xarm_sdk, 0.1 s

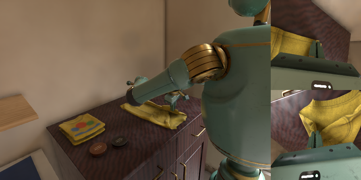R 360 127 54, 24 -14 -96, -39 89 -22, 3. L 669 233 37, 67 -8 -74, 36 -83 42, 3. Base. Camera -337 598 487, 89 -31 -35, -35 -93 -6
right.set_servo_cartesian([360.5, 126.6, 53.9, -166.9, 9.4, -154.4])
right.set_gripper_position(27)
left.set_servo_cartesian([669.4, 233.2, 36.9, 150.3, -32.0, 40.3])
left.set_gripper_position(24)
base.move(0.0, 0.0, 0.0)

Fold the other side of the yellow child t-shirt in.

right.set_servo_cartesian([356.5, 137.3, 42.5, -166.2, 9.3, -154.3])
right.set_gripper_position(37)
left.set_servo_cartesian([666.0, 240.6, 32.0, 147.1, -31.1, 41.9])
left.set_gripper_position(44)
